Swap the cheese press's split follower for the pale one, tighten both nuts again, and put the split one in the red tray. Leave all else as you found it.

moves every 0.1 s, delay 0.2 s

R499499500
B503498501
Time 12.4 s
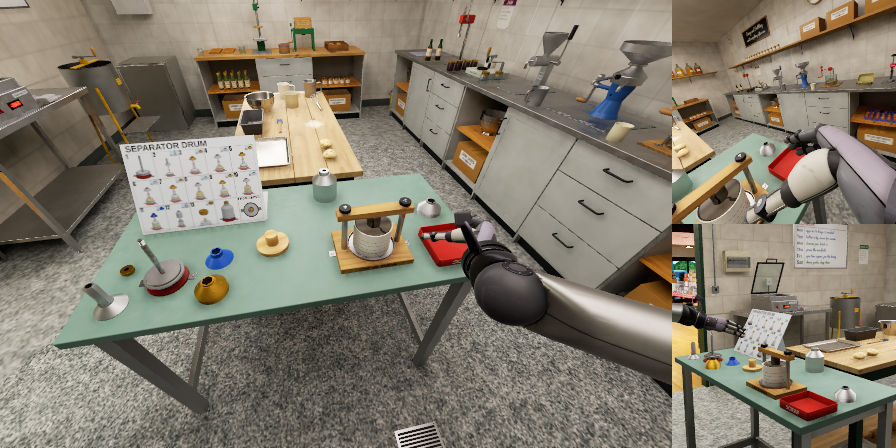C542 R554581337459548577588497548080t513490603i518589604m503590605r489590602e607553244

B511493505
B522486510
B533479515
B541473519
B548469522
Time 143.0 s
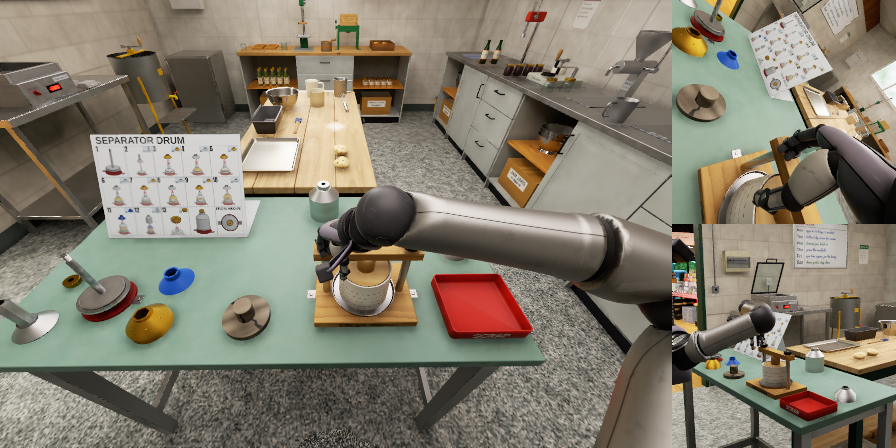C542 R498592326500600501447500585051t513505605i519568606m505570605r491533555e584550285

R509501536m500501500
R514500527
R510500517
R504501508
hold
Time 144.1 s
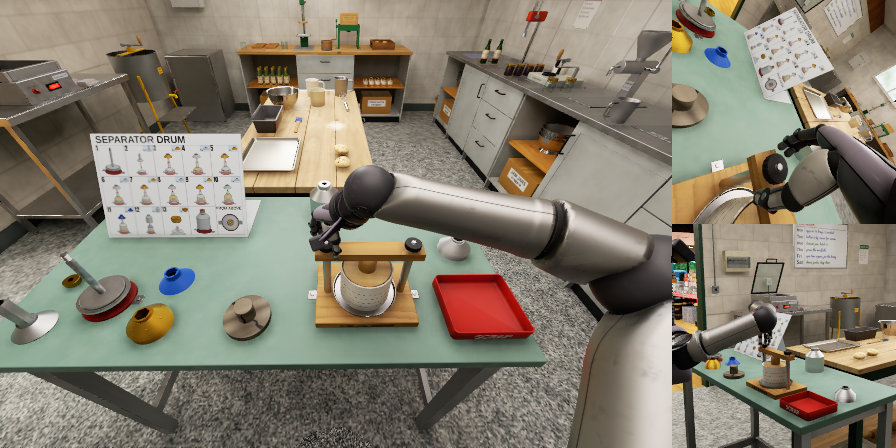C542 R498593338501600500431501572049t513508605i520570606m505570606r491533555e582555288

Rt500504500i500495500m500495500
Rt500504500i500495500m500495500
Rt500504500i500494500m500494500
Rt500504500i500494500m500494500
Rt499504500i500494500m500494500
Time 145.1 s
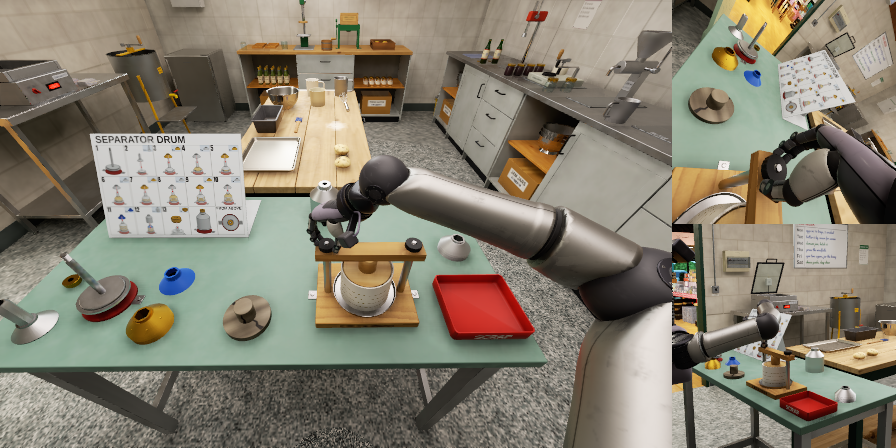C542 R498592338500600500419500559029t513518605i520559606m505560606r491533555e582557288

R502501501500548500500t501507499m500494498e485473498
R502501501500552500500t501509499i499494499r500500498
R502501501500554500500t502510498m500494498r500500498
R502501501500554500500i499493499m500493498r500500498e463474506
R502501501500554500500r500500498
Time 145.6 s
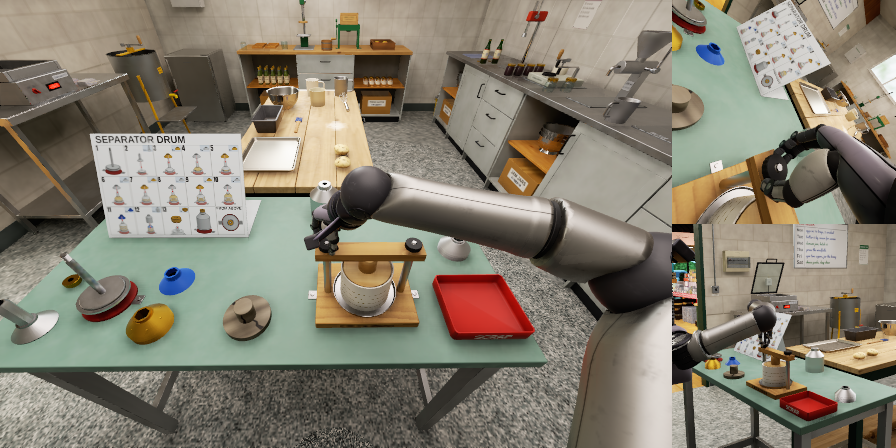C542 R498593338500600499465501594027t512518604i520558605m505559605r491534552e576547288

R502501501500553500500r500500498
R501501500500553499500t502510498r500501498e451486508
R501501500500550499500
R501500500501536499500
Rt506510498r500501498
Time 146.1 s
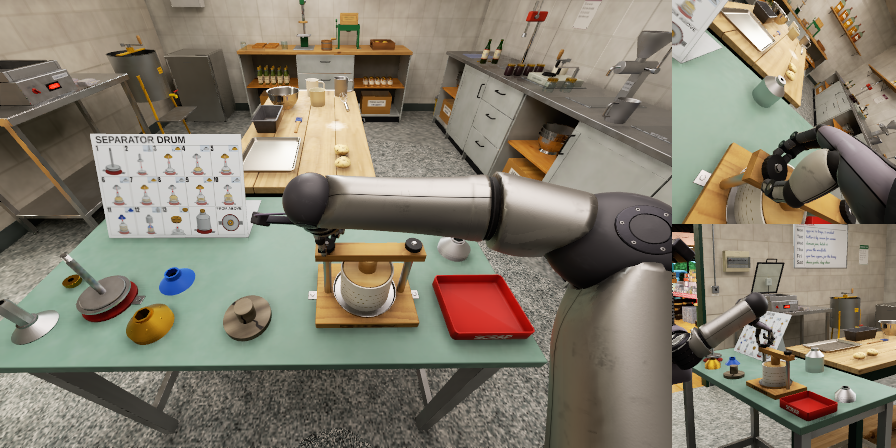C542 R498593338500600499550501587027t510518604i521557606m505559605r491535549e559540291

R502501499500506500500
R502501500t509510498
hold
Rt506508499i499495499m500496499r500501500
Rt502503500i500498500m500499500r500501500
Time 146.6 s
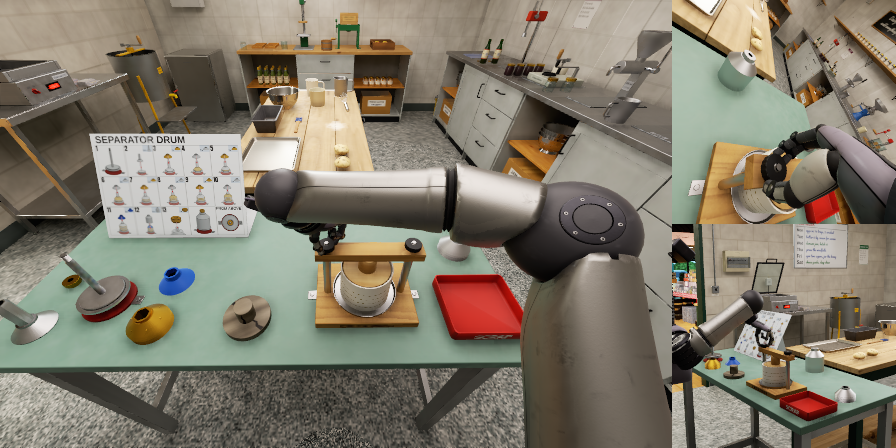C542 R498593338500600500563500577027t510518604i521558606m506558605r491536547e554540291

Rt499499500i500501500m500501500r500499500
Rt500498500i500502500m500502500r500499500
Rt500497500i500503500m500503500
R501501501t500496500i500504500m500504500
Rt501489500i499513499m500512499r500499504
Rt502490500r500499506
Rt503493500r500499506
Rm500503500r500500505
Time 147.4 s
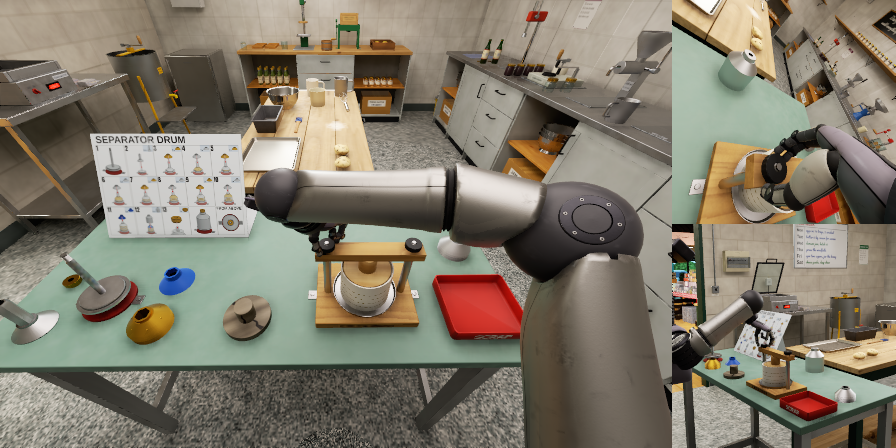C542 R498593338500600500563500577049t510508604i520570605m506570605r491534550e554540291

Rr500500503
hold
R501500501
R501496501
R500490501500499501500
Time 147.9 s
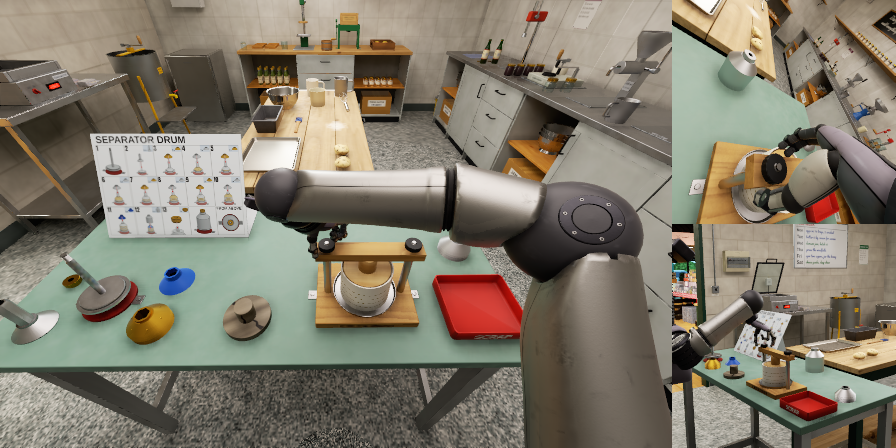C542 R498592338500600500563500577055t512505604i520573605m506573605r491534555e554540291

R497477500500496503500e500494496
R493465498499493505500e502491493
R487457495499488507500e503489492
R481460493499484509500e503490492
R474479491500481511500e504497497
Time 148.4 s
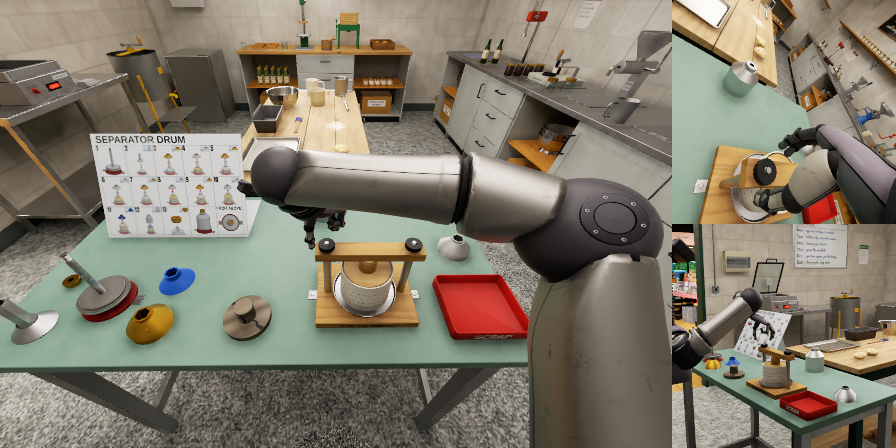C542 R494579337494600499555504583055t512505604i520573605m506573605r491534555e556537289

R469503490501480513500
R465528488501479513500
R463543487502479513500e502520513
R461551486503480513500e499524515
R461553486503480514500e496527516
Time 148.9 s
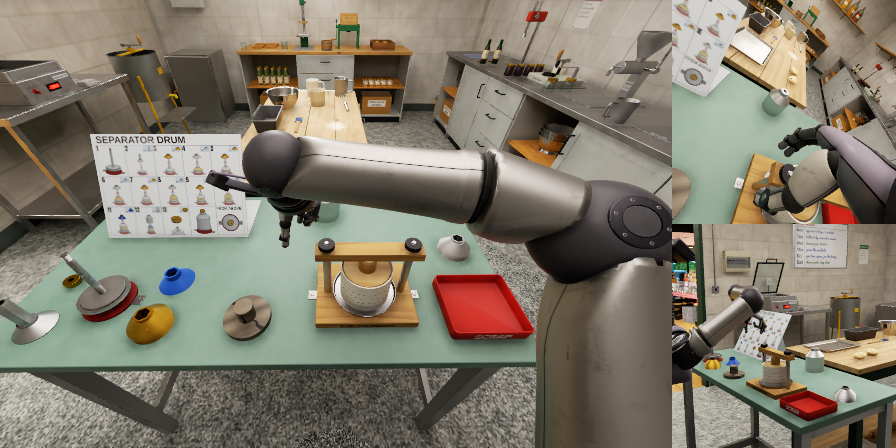C542 R479585331477597496525510596055t512505604i520573605m506573605r491534555e558540291

R461554486504480514500e493528516
R461554486505480514500e490530516
R462553486505481513500e487533516
R465549487505483513500
R472539489504487510500
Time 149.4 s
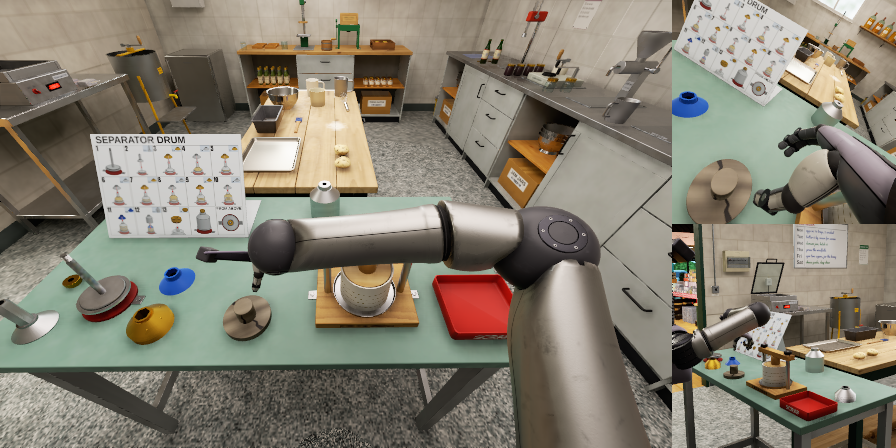C542 R462606326461592493497506600055t512505604i520573605m506573605r491534555e557553298

R481528492504491508500
R490516496
R497508499501498502500
R500503501
hold
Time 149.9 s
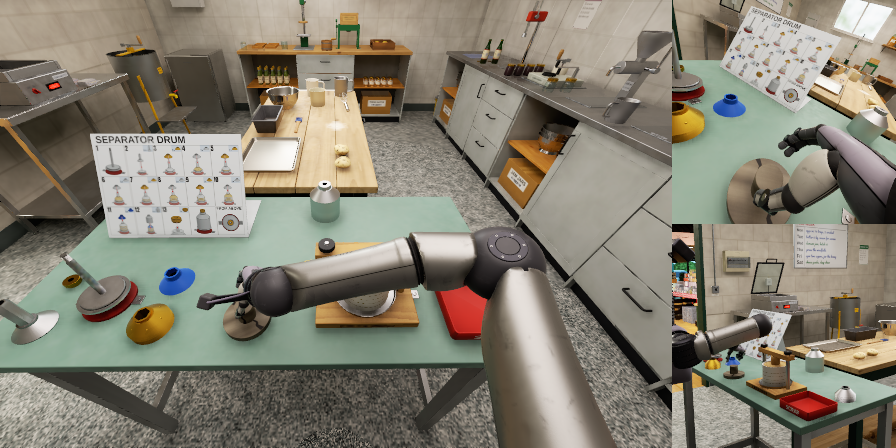C542 R454617322453588492483500599055t512505604i520573605m506573605r491534555e554562301

hold
R501504502
R500508503
R500515503
R500521504
R500523503
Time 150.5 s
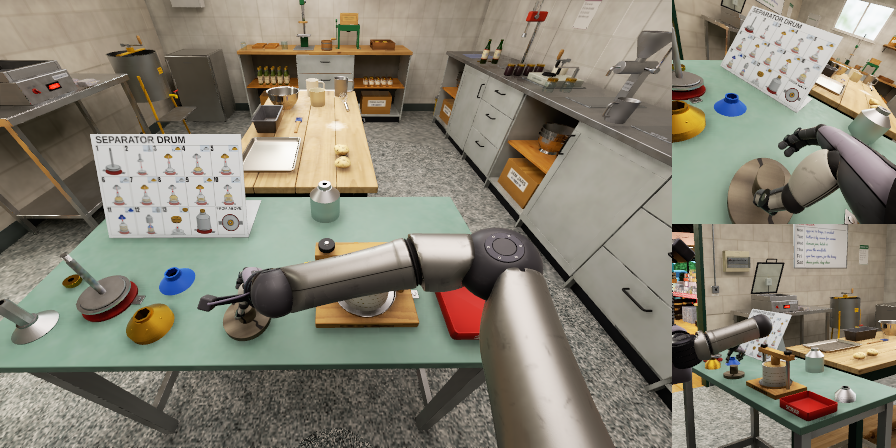C542 R453619322453588492483500599055t512505604i520573605m506573605r491534555e553563301

R500523502
R500518501
R501513501
hold
R502504501
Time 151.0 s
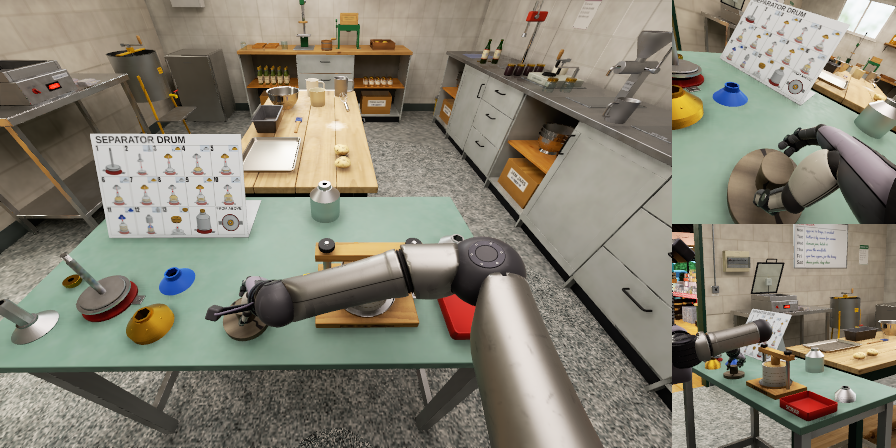C542 R453628323453588492483500599055t512505604i520573605m506573605r491534555e551568302

hold
hold
hold
Rt500506500i500495500m500496500
Ri500494500m500495500
Rt500506500i500494500m500495500
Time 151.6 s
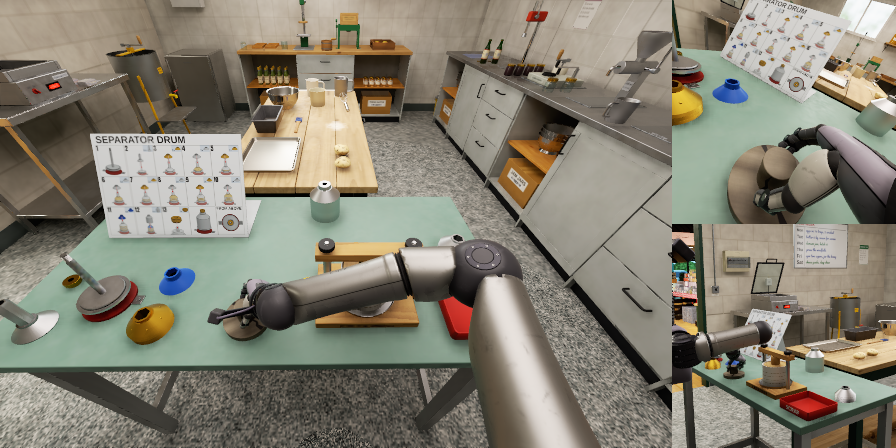C542 R453629323453588492483500599055t512506604i520573605m506573605r491534555e552569302

Rt500505500i500495500m500495500
Rt500504500i500495500m500495500
Rt500504500i500495500m500495500
Rt500499500i500496500m500495500
Ri500496500m500495500
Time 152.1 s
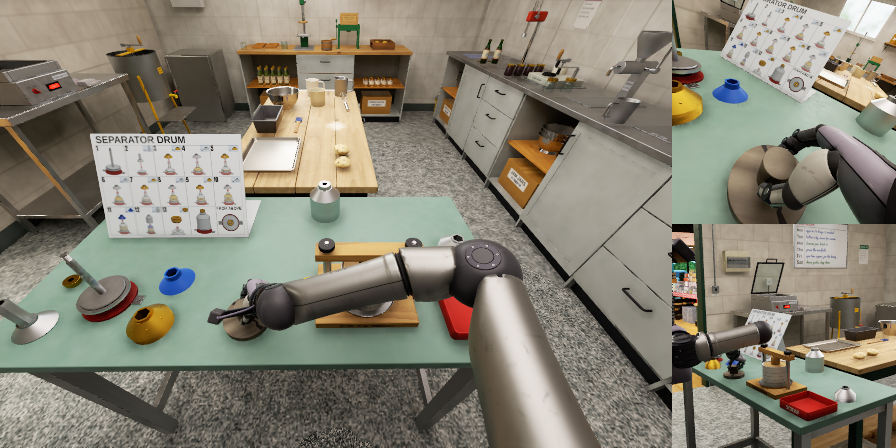C542 R453629323453588492483500599037t513514604i520563605m506564605r491534555e552569302

Rt501508499m500497499
Rt502526494i499491498m499492497r500500498
Rt504539486i498484495m499485494
Rt504540484i498481494m499482493r500500498
R501500501t504540483i497479493m499479492r500500498
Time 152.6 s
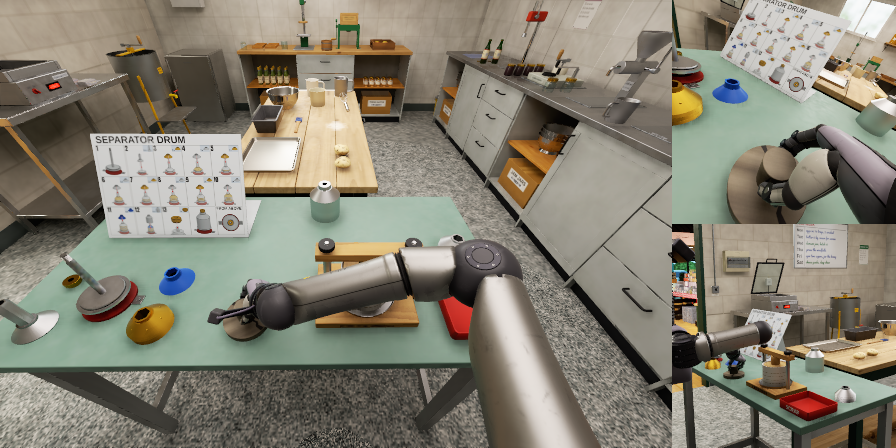C542 R453629323453588492483500599032t513516604i520561605m505562605r491534554e552569302

R501497501r500500498
R501492501r500500498
R505482499r500500498
R511473496
R521464492r500501498
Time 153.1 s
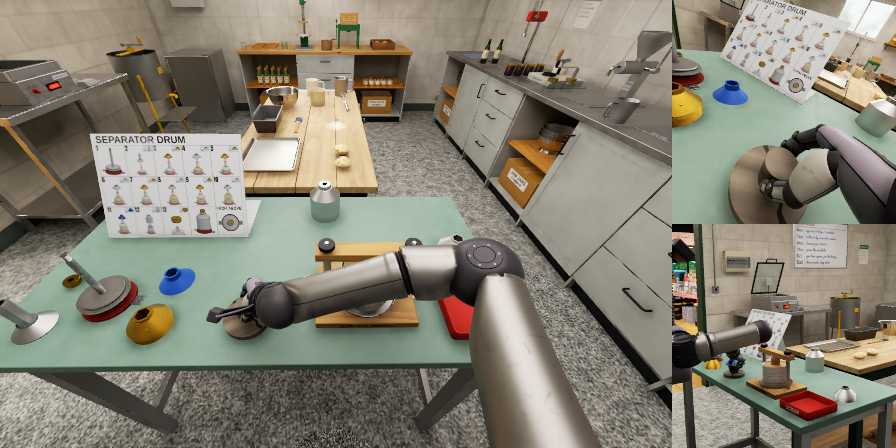C542 R453626323453588492483500599032t512517604i519561605m503562605r491534551e552567302

R530458487e529474488
R537455483
R541453481r500501498
R542452481
R543452481
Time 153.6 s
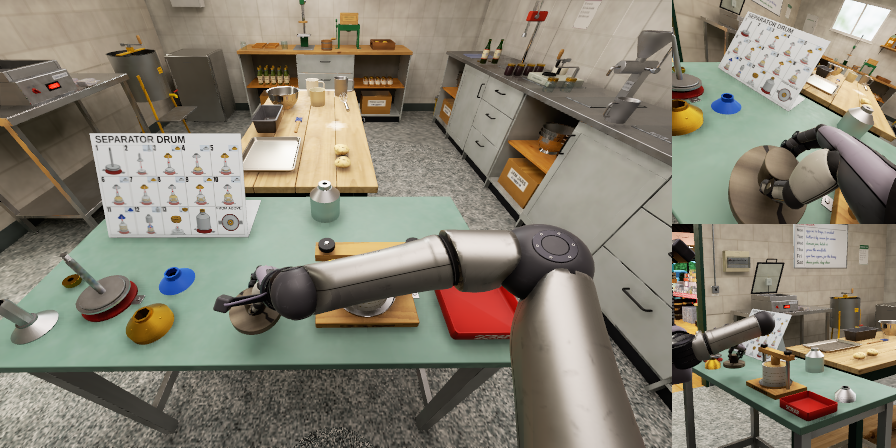C542 R467605316452588492484500599031t512517604i519561605m503562605r491536548e566555296

R543453481
R543453480e540485466
R544454481
R545457483
R547468489
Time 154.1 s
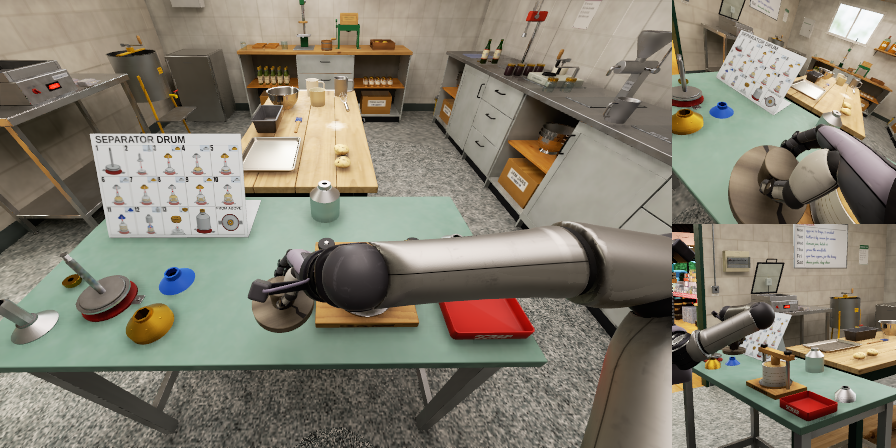C542 R484587308452588492484500599031t512517604i519561605m503562605r491536547e586548281

R550482496
R554500505t503539482m501480492
R558514513
R560523517e532538462
R561526518e527539461
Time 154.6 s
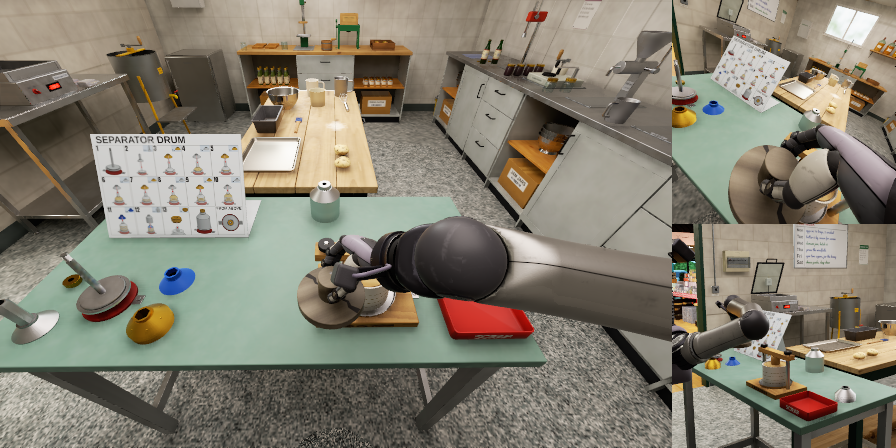C542 R509581307452588492483500599031t511517604i519561605m504562605r491536547e603555264

R561526519500501500500
R560526518500504499500
R560527518499512496500
R559527517498521494500
R559526517498531493500
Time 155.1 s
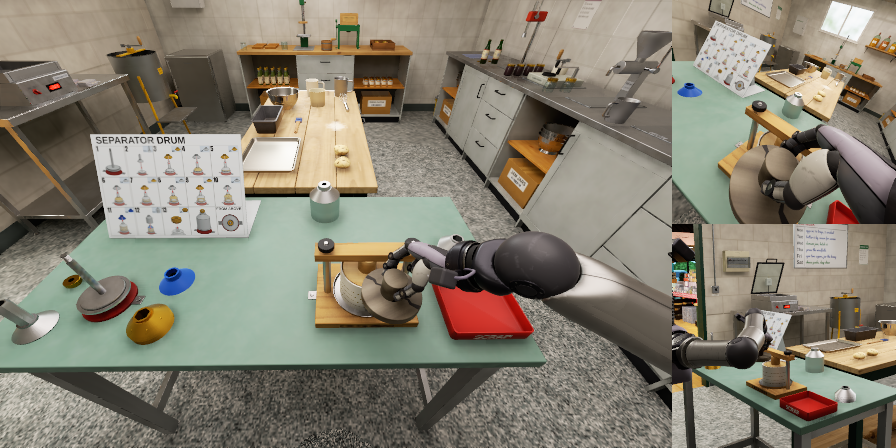C542 R535593315454589496492501600031t511517604i519561605m504562605r491536547e613571246

R559526517499537493500
R559526516500541495500
R559526516501543496500
R559526516503543499500
R559526517504543500500
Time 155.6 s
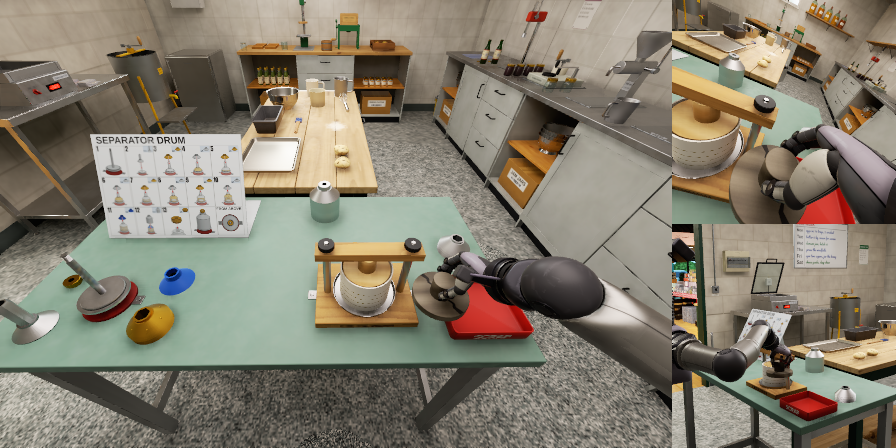C542 R558603322463592515541501591031t511517604i519561605m505562605r491536547e614576237

R557525516505541503500
R553523515505538504500
R542519512505530504500
R530514510504521503500
R516508506502512502500
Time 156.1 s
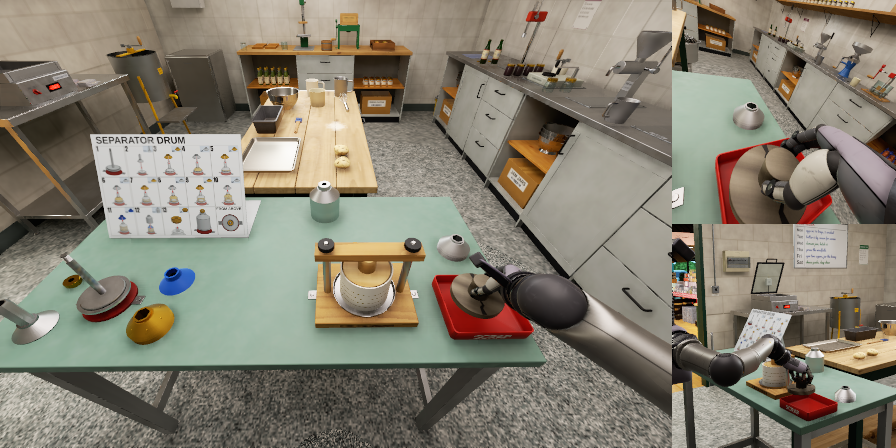C542 R582614329476589539585500553031t511517604i519560605m505562605r491536547e614578236

hold
R502501502
hold
hold
hold
Rt506539483m500479492
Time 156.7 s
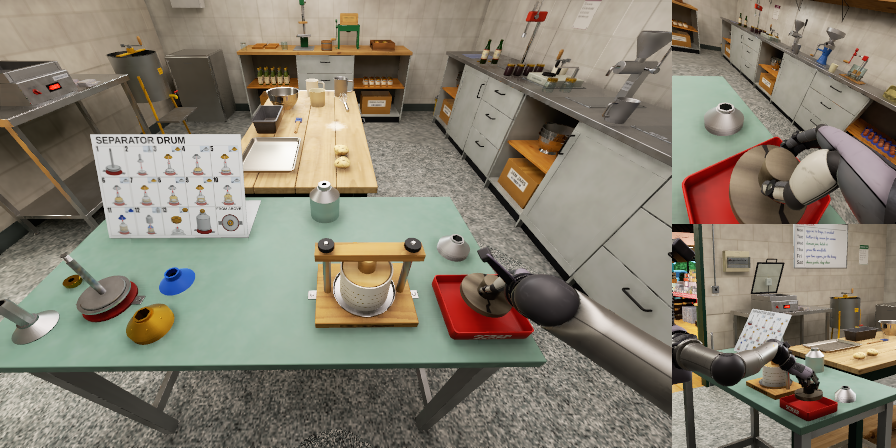C542 R586615330479588543590500544031t510517604i519560605m505562605r491536547e614578237

R501502501
R501505501
R501510501
R501514501
R501518501
R501520501
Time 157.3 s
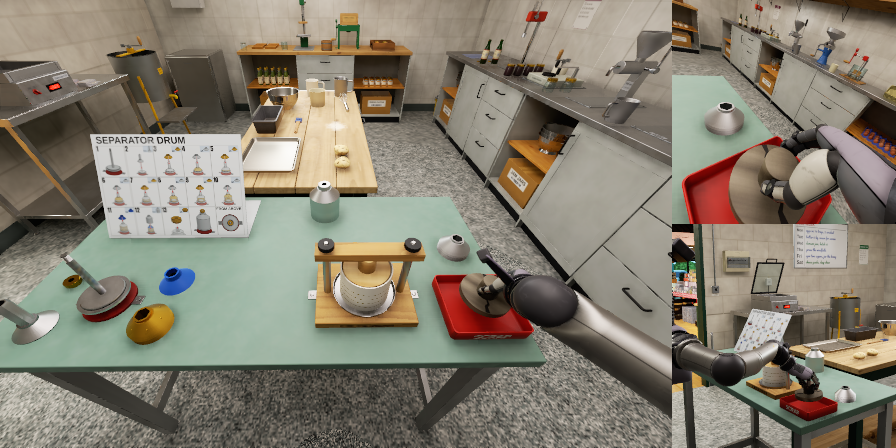C542 R586617330479588543590500544032t511517604i519561605m505562605r491536547e614578237

R501521501
R501520500
R501516501
R501512501
R501507501
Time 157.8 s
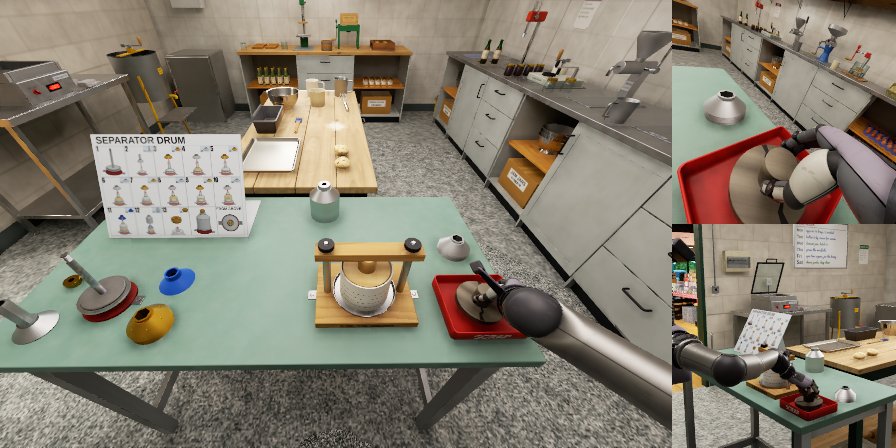C542 R586625330479588543590500544032t511517604i519561605m505562605r491536547e614579237

R501504501
hold
hold
hold
Rt502522495i499489498m500489497
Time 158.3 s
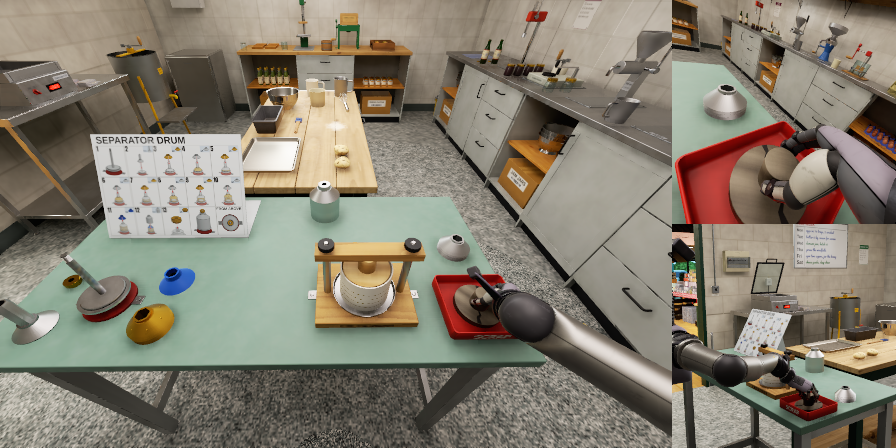C542 R586627330479588543590500544032t511517604i519561605m505562605r491536547e614579238

Rt499500500i500499500m500499500
Rt500499500i500501500m500501500
Rt500498500i500503500m500503500
Rt501498499i500504500m500504500
Rt501492499i500508500m500508500r500499502
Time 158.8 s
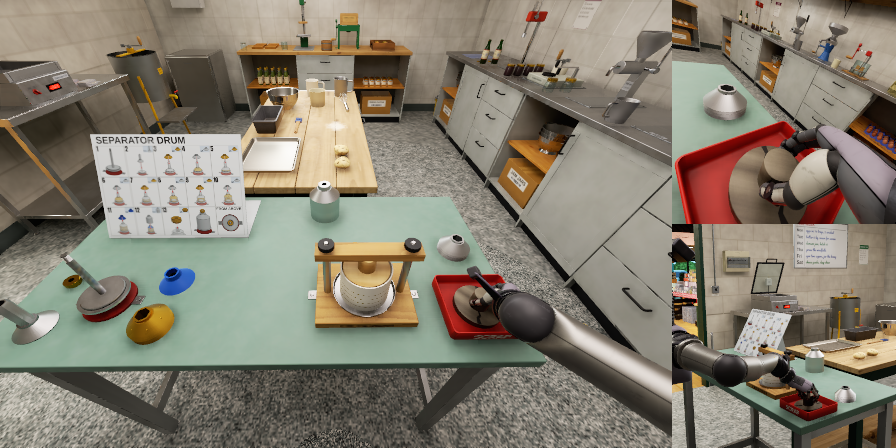C542 R586627330479588543590500544038t511513604i519563605m505565605r491536547e614579238

Rt501487500i500514500m500513500r500499504
Rt501490500i500510500m500509500r500498505
Rt501495501m500504500r500499505
Rt501500500i501501500r500499504
R501500501r500500503
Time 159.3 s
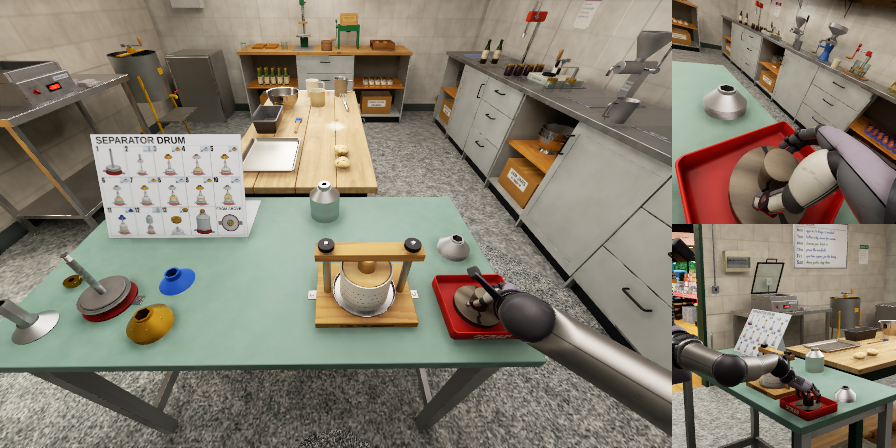C542 R586627330479588543590500544061t512502604i519576605m505576605r491534553e614579238

R501496501t500501500
R501487501
R502477501
R502465501
R501455501
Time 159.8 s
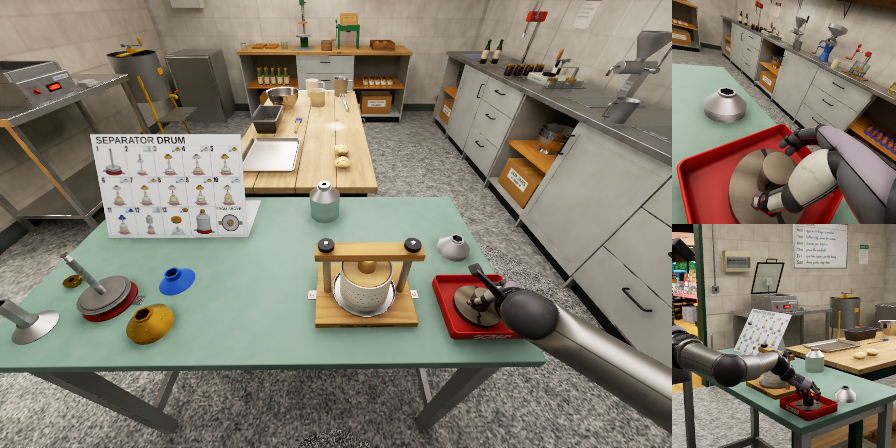C542 R586623330479588543590500544060t513503604i520576605m505576605r491534555e614578237

R501448501
R501446501500500500500
R501452501
R501463501
R501478501
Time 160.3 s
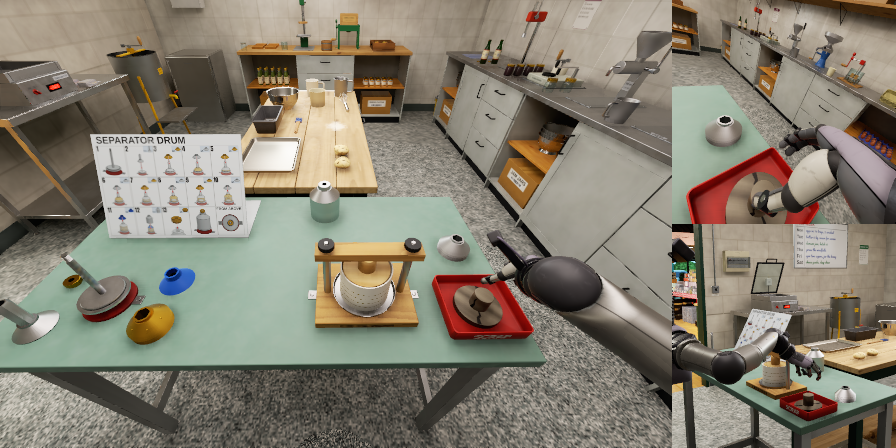C542 R586599330479588543590500544060t513503604i520576605m505576605r491534555e614576237

R501490502
hold
hold
hold
hold
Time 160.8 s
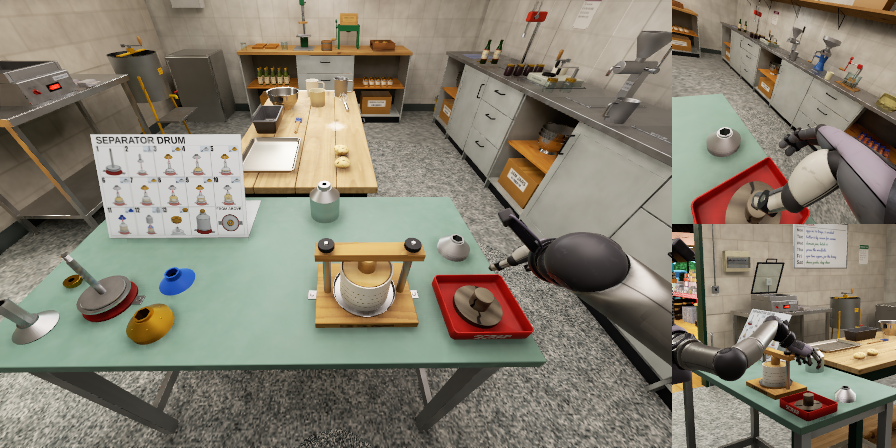C542 R586595330479588543590500544060t513503604i520576605m505576605r491534555e614575239

hold
hold
hold
hold
hold
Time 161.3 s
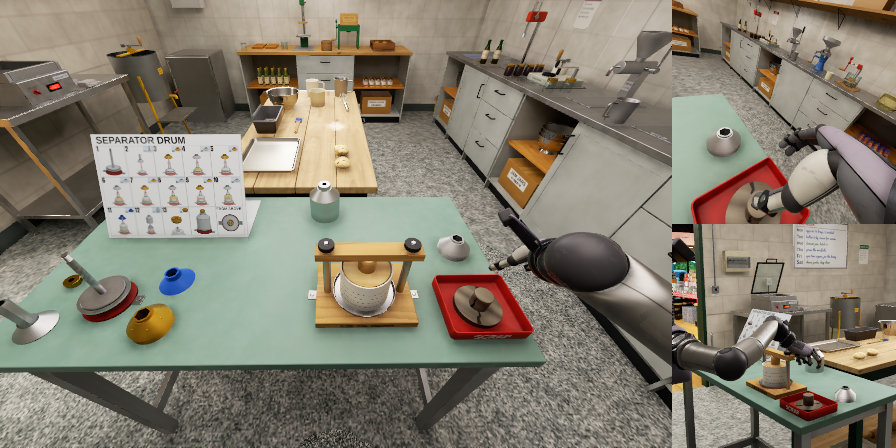C542 R586595330479588543590500544060t513503604i520576605m505576605r491534555e614575239

hold
hold
hold
hold
hold
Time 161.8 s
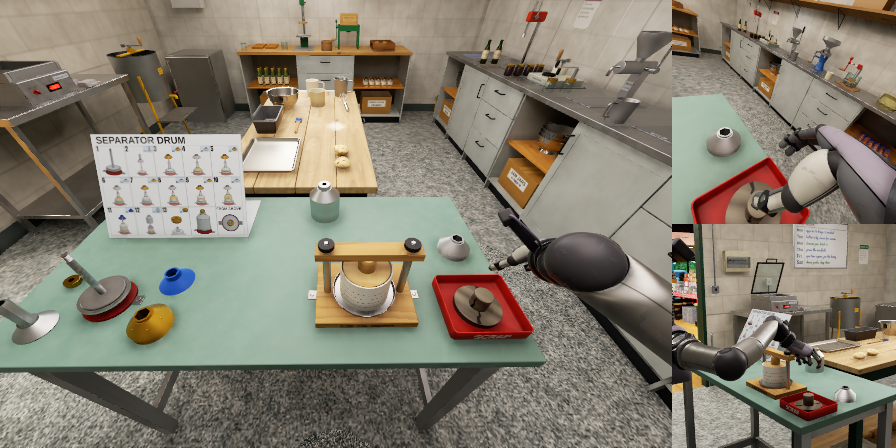C542 R586595330479588543590500544060t513503604i520576605m505576605r491534555e614575239

done
